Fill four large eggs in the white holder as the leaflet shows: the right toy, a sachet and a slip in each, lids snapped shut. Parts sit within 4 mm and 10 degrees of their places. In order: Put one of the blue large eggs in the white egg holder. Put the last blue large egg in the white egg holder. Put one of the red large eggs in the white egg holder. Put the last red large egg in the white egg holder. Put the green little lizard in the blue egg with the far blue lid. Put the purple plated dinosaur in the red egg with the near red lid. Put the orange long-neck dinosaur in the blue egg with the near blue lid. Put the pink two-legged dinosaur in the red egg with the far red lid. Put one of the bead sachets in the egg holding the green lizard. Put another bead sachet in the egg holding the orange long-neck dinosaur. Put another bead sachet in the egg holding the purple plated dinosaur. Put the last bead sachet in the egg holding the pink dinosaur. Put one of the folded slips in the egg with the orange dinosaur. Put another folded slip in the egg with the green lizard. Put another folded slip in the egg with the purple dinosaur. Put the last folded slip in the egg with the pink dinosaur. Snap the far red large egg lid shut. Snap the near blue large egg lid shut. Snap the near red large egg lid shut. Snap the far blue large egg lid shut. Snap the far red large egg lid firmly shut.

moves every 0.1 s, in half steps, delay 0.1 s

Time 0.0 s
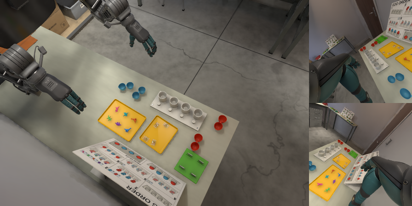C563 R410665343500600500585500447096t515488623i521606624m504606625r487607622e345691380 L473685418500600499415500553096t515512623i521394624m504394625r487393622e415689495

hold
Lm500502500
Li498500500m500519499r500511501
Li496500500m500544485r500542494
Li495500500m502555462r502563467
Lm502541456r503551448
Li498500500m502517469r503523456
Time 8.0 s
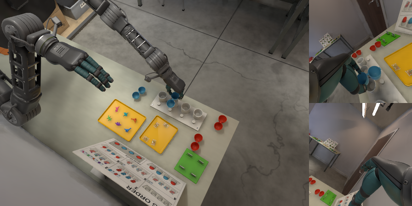C563 R452618333542587474574450454096t515488623i521606624m504606625r487607622e365662332 L511722373501600500415501552022t515479624i515428625m506456565r489458558e438671461

L498514500
L496530500500498500500
L494538500500496498500
L494536500
L498530500
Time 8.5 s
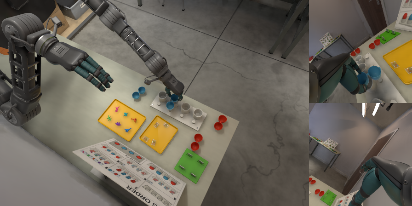C563 R452618333542587474574450454096t515488623i521606624m504606625r487607622e365662332 L510728373502600500414502551022t515479624i515428625m506456565r489458558e437672461

L500524500
L500516500t501494499
L500510500t501495499i500504499
L500506500t500498500i500501500
Lt500501500i500499500
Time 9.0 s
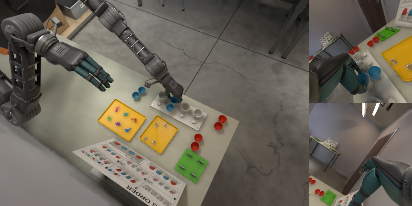C563 R452618333542587474574450454096t515488623i521606624m504606625r487607622e365662332 L510733373502600500414502551023t515479624i515428625m506456565r489458558e436672460

Lt499503500i500497500
Lt500505500i500495500
Li500496500
Lm500501503r500501503
Lm500501505r500501505
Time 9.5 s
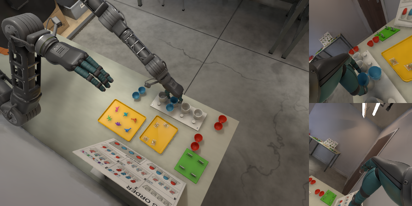C563 R452618333542587474574450454096t515488623i521606624m504606625r487607622e365662332 L510733373502600500414502551030t515484624i515423625m506456566r489458558e436672459

Lm500500506r500501505
Li500499500m500500505r501501505
Lm500500504
hold
Lr500500501
L500498500
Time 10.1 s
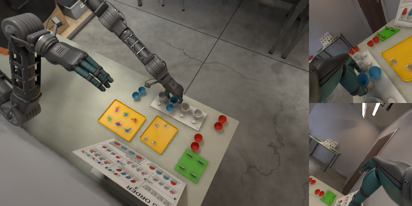C563 R452618333542587474574450454096t515488623i521606624m504606625r487607622e365662332 L510733373502600500414502551031t515485624i515422625m506457574r490460565e436672459

L500490500
L498482502t500503500i500497500
L492470505498502502500
L479464511498504502500
L454472527498508502500e496522562
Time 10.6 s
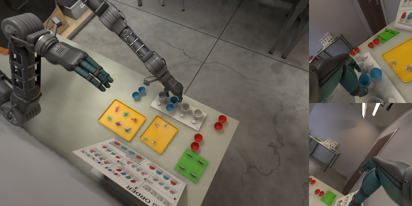C563 R452618333542587474574450454096t515488623i521606624m504606625r487607622e365662332 L508728374501600499414502552034t515487624i515419625m506457574r490460566e436673461

L429486540496514504500e487532585
L413502551494518506500e474536595
L406510552494518508500e466534592
L407514550494520508500
L409516550495520508500
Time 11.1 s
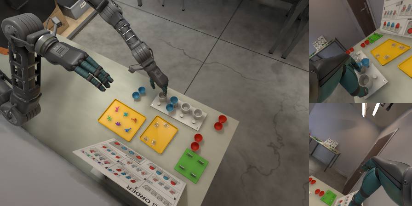C563 R452618333542587474574450454096t515488623i521606624m504606625r487607622e365662332 L488726385497600494422502562035t515487624i515419625m506457574r490460566e430681482

L415516549496518506500
L423514543496514506500
L442512532498510506500
L461508522
L479504509500502502500
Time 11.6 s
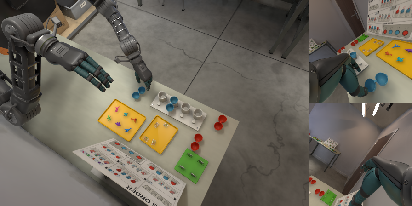C563 R452618333542587474574450454096t515488623i521606624m504606625r487607622e365662332 L468730395492599491431501572035t515487624i515419625m506457574r490460566e422684501

hold
hold
hold
hold
L498512498
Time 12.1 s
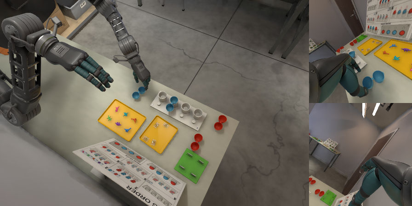C563 R452618333542587474574450454096t515488623i521606624m504606625r487607622e365662332 L467730396492599491431500572035t515487624i515419625m506457574r490460566e421684503

L496526494500498500500
L496534494
L496534496498498500500
L498530500
L498526500
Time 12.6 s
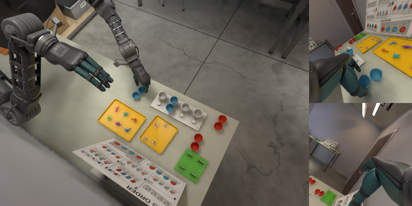C563 R452618333542587474574450454096t515488623i521606624m504606625r487607622e365662332 L466736395492599491430501571035t515487624i515419625m506457574r490460566e419686501

L500518500
L500510500
L500504500
L500502500
hold
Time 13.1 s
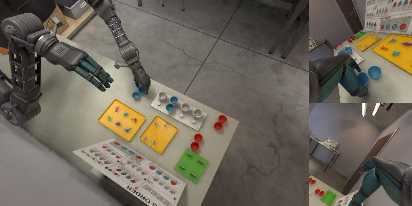C563 R452618333542587474574450454096t515488623i521606624m504606625r487607622e365662332 L466740395492599491430501571035t515487624i515419625m506457574r490460566e418686501

Lt500493500i500506500
Lt500497500i500502500
Lt500493500i500506500m500500498r500500498
Li500505500m500500501r499500500
Lm500500501
Lt500497500i500505500m500500501r500500501
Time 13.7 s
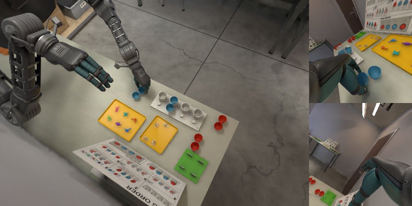C563 R452618333542587474574450454096t515488623i521606624m504606625r487607622e365662332 L466740395492599491430501571025t515481624i515425625m506457573r490460565e418686501

Lt500496500i500505500
Lt500499500i500501500
Lt500495499i500504499m500500499r500500499
Lt501494499i501506499m500500497r500500497
Lt501493499i501507499
Lm500500497r500500497
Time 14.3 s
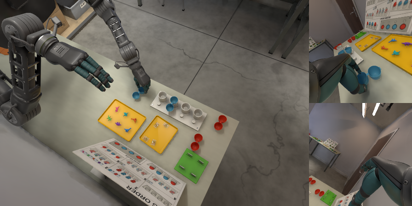C563 R452618333542587474574450454096t515488623i521606624m504606625r487607622e365662332 L466740395492599491430501571022t515479624i515428625m506457573r490459565e418686501

Lt500493499m500500497r500500497
Lm500500497
Lm500500497r500500497
hold
L500498500m500499498r500499498
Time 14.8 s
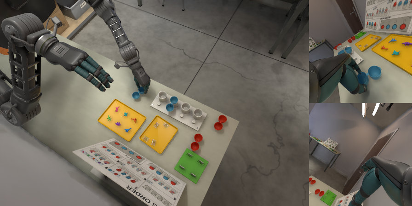C563 R452618333542587474574450454096t515488623i521606624m504606625r487607622e365662332 L466740395492599491430501571022t515479624i515428625m506457568r490459560e418686501

L500494500
L500488500
L502482500502498500500
L504472500504494498500
L508462501504490496500
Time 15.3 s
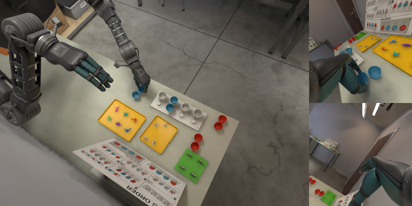C563 R452618333542587474574450454096t515488623i521606624m504606625r487607622e365662332 L466738395492599491429501571022t515479624i515428625m506456566r490458558e418686501

L514456501504484494500
L520452501506482492500
L522452501508480493500
L522452501508482495500
L520458501508484497500
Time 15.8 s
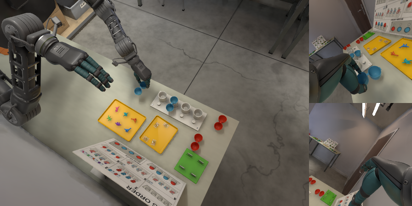C563 R452618333542587474574450454096t515488623i521606624m504606625r487607622e365662332 L470728396497600495421501562022t515479624i515428625m506456566r490458558e418687498

L518466501506488496500
L512480501
hold
hold
hold
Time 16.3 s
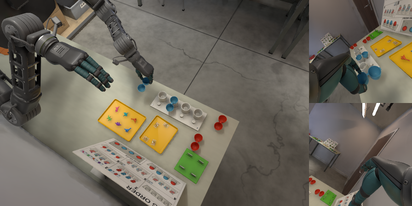C563 R452618333542587474574450454096t515488623i521606624m504606625r487607622e365662332 L474719396500600499415501553022t515479624i515428625m506456566r490458558e420686494

B501500500
B507500500
B518500500
L504498496500498500500 B532500500
B544500500
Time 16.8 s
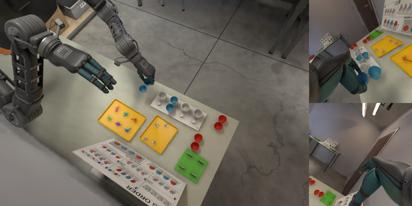C563 R456618331542587474574450454096t515488623i521606624m504606625r487607622e368662331 L478720394500600499415501553022t515479624i515428625m506456566r490458558e423686492

B554501500
B560501500
B564500500
B564500500
B560501499
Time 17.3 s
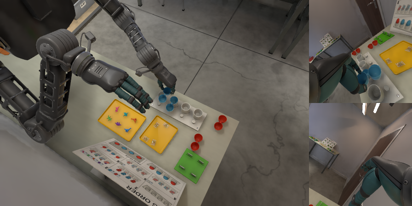C563 R482618314542587474574450454096t515488623i521606624m504606625r487607622e392662316 L504719377500600499415501552022t515479624i515428625m506456566r490458558e447686477

B554501499
B546500500
B535500500
B522500500
L496502506 B509500500
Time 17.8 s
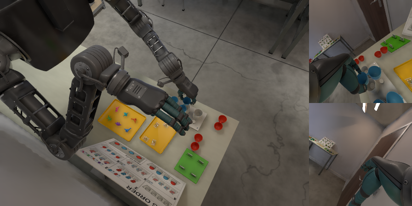C563 R503618301542587474574450454096t515488623i521606624m504606625r487607622e415662301 L526719363501600499415501553022t515479624i515428625m506456566r490458558e470686462

hold
hold
hold
hold
Lt502494499m500500499r500499500
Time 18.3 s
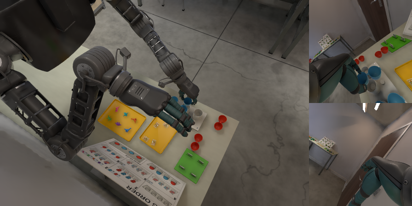C563 R504618301542587474574450454096t515488623i521606624m504606625r487607622e417662300 L526719364500600499415501553022t515479624i515428625m506456566r490458558e472686461

hold
hold
L498512500
L494526502
L494534502498498500500
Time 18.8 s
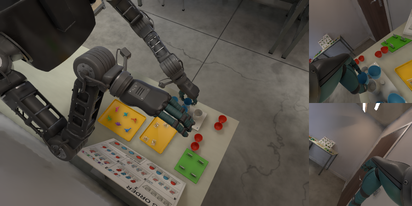C563 R504618301542587474574450454096t515488623i521606624m504606625r487607622e417662300 L526720364501600499415501553022t516479624i515428625m506456565r490458558e472686461

L496532500
L498532500t499494499
L498530500500500498500
L498528502
L498526502
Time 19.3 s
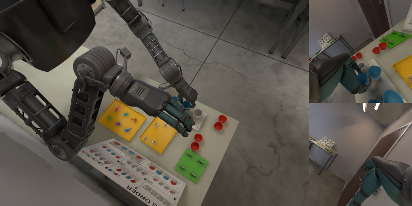C563 R504618301542587474574450454096t515488623i521606624m504606625r487607622e417662300 L525729364501600499415502552022t516479624i515428625m506456565r490458558e469688462

L500518500
L500510500t500495499i500505499
L502506500t500498500i500502500
Lt500501500i500499500
Lt500503500i500496500
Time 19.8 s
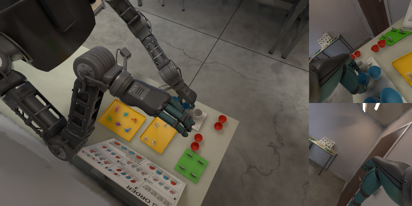C563 R504618301542587474574450454096t515488623i521606624m504606625r487607622e417662300 L525733364501600499415502552023t515480624i515428625m506456565r490458558e468688462

Lt500505500i500494500
hold
Lm500500502r500501502
Lm500501505r500502504
Lm500500506r500501505
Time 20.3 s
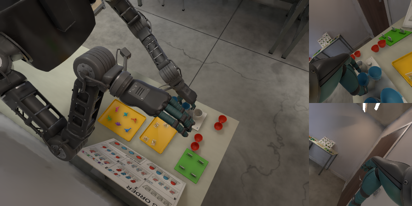C563 R504618301542587474574450454096t515488623i521606624m504606625r487607622e417662300 L525733364501600499415502552031t515485624i515422625m506456566r490458559e468688462

Lm500500506r500501505
Lm500500504
hold
Lr500500501
L500498500
L500490500
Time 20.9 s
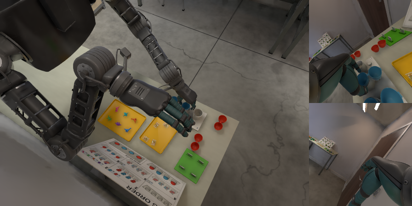C563 R504618301542587474574450454096t515488623i521606624m504606625r487607622e417662300 L525733364501600499415502552031t515485624i515422625m506456574r490460565e468688462

L502480500t500503500i500497500
L510470497
L522464493498500502500
L551470483496502504500
L578484477496504504500
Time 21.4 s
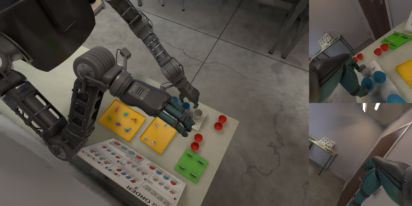C563 R504618301542587474574450454096t515488623i521606624m504606625r487607622e417662300 L528726363500600498415502552035t515487624i515419625m506456574r490460566e470687461

L594496470496504504500
L598506470494504504500
L598512470492504505500
L598514472494504506500
L592514472494504504500
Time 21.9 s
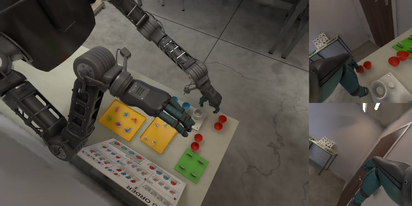C563 R504618301542587474574450454096t515488623i521606624m504606625r487607622e417662300 L553727355496600493417500555035t515488624i515419625m506456574r490460566e483681449

L582512473494502502500
L563512480
L543508487498502500500
L520504493
hold
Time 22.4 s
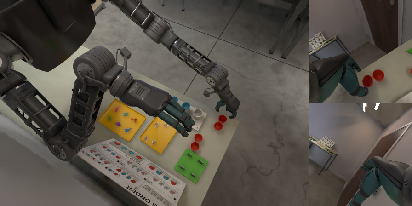C563 R504618301542587474574450454096t515488623i521606624m504606625r487607622e417662300 L570730350493599491418500558035t515488624i515419625m506456574r490460566e492671435

hold
L500502500
hold
hold
L498512494
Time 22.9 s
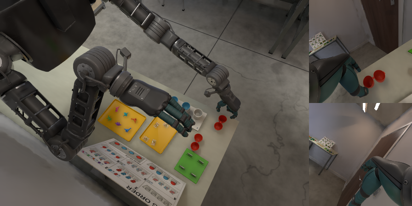C563 R504618301542587474574450454096t515488623i521606624m504606625r487607622e417662300 L571730350494599491418500557035t515488624i515419625m506456574r490460566e493670434

L497526488
L495534488
L498534494
L500530498
L500524500
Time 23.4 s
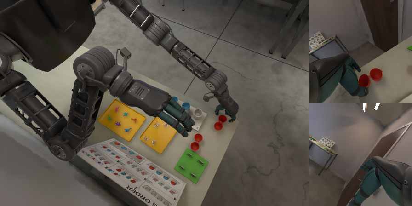C563 R504618301542587474574450454096t515488623i521606624m504606625r487607622e417662300 L570738348494599491418500558035t515488624i515419625m506456574r490460566e492670430

L500516500
L500512500
hold
hold
hold
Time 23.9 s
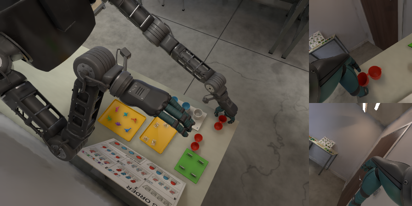C563 R504618301542587474574450454096t515488623i521606624m504606625r487607622e417662300 L570741348494599491418500558035t515488624i515419625m506456574r490460566e492669428

Lt500488500i500512500
Lt500495500i500504500
Lt500496500i500503500
Lt500496500i500505500
Lt500496500i500505500
Lt500496500i500505500
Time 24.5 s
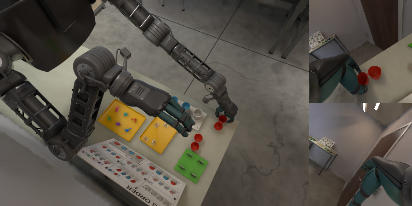C563 R504618301542587474574450454096t515488623i521606624m504606625r487607622e417662300 L570741348494599491418500558025t515481625i515426626m506456574r490460566e492669428

Lt500497499
Lt501493498i501507498m500500498r500500498
Lm500500497r500500497
Lt500492499i501508499m500500497
Lm500500497r500500497
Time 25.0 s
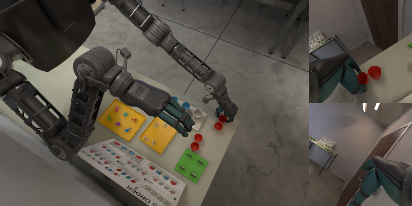C563 R504618301542587474574450454096t515488623i521606624m504606625r487607622e417662300 L570741348494599491418500558022t515479624i515428625m506456572r490460564e492669428

Lm500500497r500500497
Lm500500497
L500498500m500500497r500499498
L500496500
L500492500
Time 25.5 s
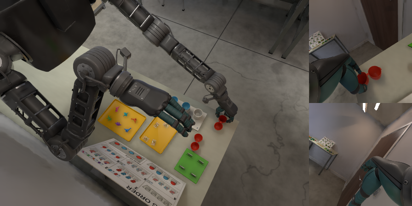C563 R504618301542587474574450454096t515488623i521606624m504606625r487607622e417662300 L570741348494599491418500558022t515479624i515428626m506456568r490460560e492669429

L500486500m500499499r500499499
L496478502
L490470503
L476462506504498498500e496518536
L457456509506498496500
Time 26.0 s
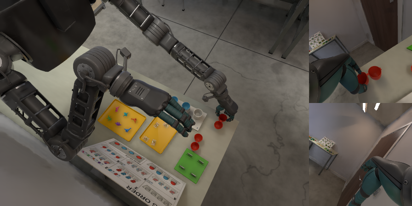C563 R504618301542587474574450454096t515488623i521606624m504606625r487607622e417662300 L569737348494599491418500558022t515479624i515428626m506455566r490458559e491671432

L435454514506496496500
L417456517508496497500
L409462518508496495500
L413468518508496495500
L427482517506496496500
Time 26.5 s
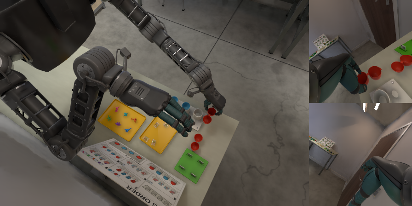C563 R504618301542587474574450454096t515488623i521606624m504606625r487607622e417662300 L552724352499600496416501554022t515479624i515428626m506455565r490458559e485679445

L449498511506498498500
L472506506
L488504501
hold
hold
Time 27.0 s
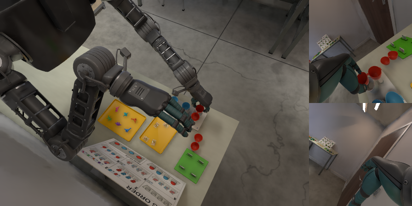C563 R504618301542587474574450454096t515488623i521606624m504606625r487607622e417662300 L540722355501600500415501553022t515479624i515428626m506455565r490458559e479683450

L500514498
L500528500500498498500
L500534502
L500532500498498498500t501493499i500508498
L500528500
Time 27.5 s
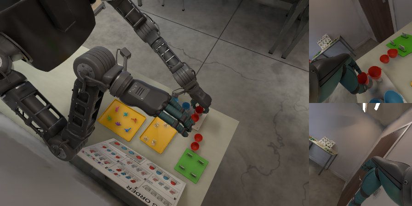C563 R504618301542587474574450454096t515488623i521606624m504606625r487607622e417662300 L540726355501600500415501552022t515479624i515428626m506455565r490458559e478684450

L500526500
L500518500
L500510500t501494499i501505499
Lt500498500i500502500
L500502500t500501500i500499500
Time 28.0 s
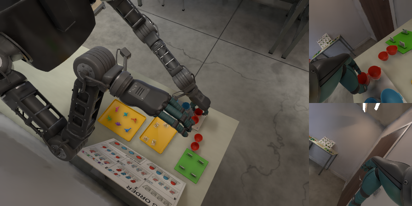C563 R504618301542587474574450454096t515488623i521606624m504606625r487607622e417662300 L540732354502600499414502552022t515479624i514429625m506455565r490458559e477685450

Lt500503500i500497500
Lt500505500i500495500
L500500500t500506500i501494500m500501504r500501503
Lt500503500m500500506r500501505
Li500499500m500500506r500501505
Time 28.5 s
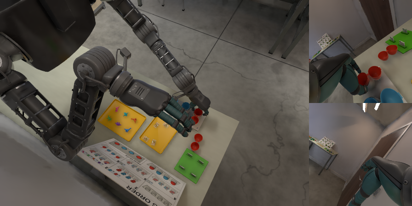C563 R504618301542587474574450454096t515488623i521606624m504606625r487607622e417662300 L540733354502600499414502552028t515483625i514424625m506455566r490458559e477685450

Lm500500505r500501504
Lr500501503
hold
hold
L500490500
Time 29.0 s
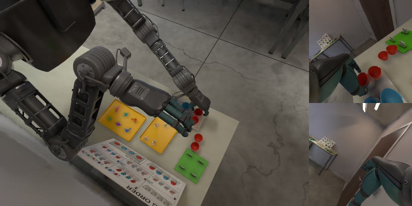C563 R504618301542587474574450454096t515488623i521606624m504606625r487607622e417662300 L540733354502600499414502552031t515485625i515422625m506456574r490460566e477685450

L500480498t500503500i501497500
L501472488498502500500
L498470472498504502500i500497500
L495478452496508504500
L496488438494512504500
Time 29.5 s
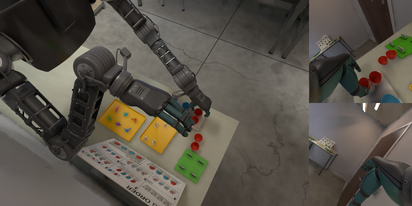C563 R504618301542587474574450454096t515488623i521606624m504606625r487607622e417662300 L539727350501600498416502553035t515488625i515419625m506456574r490460566e478684448

L496496432492514503500
L494500430492514503500e525476459
L494504430492514505500e530470462
L498508436492512503500e521474459
L497516450494508504500e506486462
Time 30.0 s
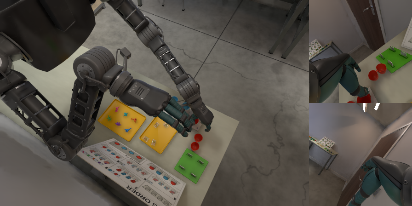C563 R504618301542587474574450454096t515488623i521606624m504606625r487607622e417662300 L538727332497600491423503564036t515488625i515419625m506456574r490460566e483679437

L496520466496506502500
L499512484
hold
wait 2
L500502500
L500504500500502500500
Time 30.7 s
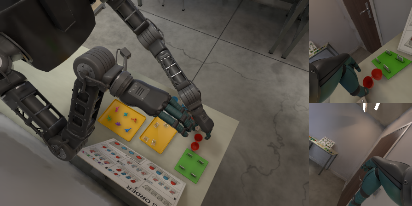C563 R504618301542587474574450454096t515488623i521606624m504606625r487607622e417662300 L537730326495599489425504566036t515488625i515419625m506456574r490460566e484677430

L498512496498516500500
L499522492498530498500
L499532492498534496500
L499534492498532496500
L498532496498520498500
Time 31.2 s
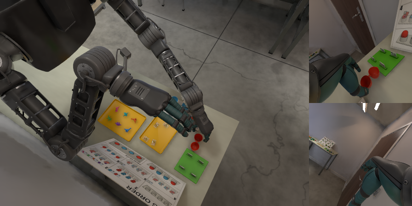C563 R504618301542587474574450454096t515488623i521606624m504606625r487607622e417662300 L537734324495599489438505578036t515488625i515419625m506456574r490460566e486675430

L500526500
L500518500
L500512500
hold
hold
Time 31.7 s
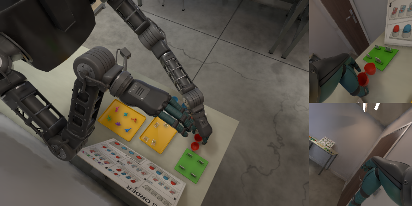C563 R504618301542587474574450454096t515488623i521606624m504606625r487607622e417662300 L537741324495599489445506583036t515488625i515419625m506456574r490460566e486674428

Lt500494500i500506500
Lt500498500i500503500
Lt500493499i501506499m500500499r500500499
Lt500496500i500505500m500500501r500500501
Lt500496500r500500501
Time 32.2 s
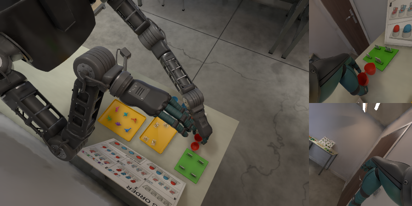C563 R504618301542587474574450454096t515488623i521606624m504606625r487607622e417662300 L537741324495599489445507583028t515483624i515424625m506456574r490460566e486674428

Lt500497500i500504500m500500501
Lt500496500i500504500
Li500504500
Lm500500499r500500499
Lt500495499i501506499m500500497r500500497
hold
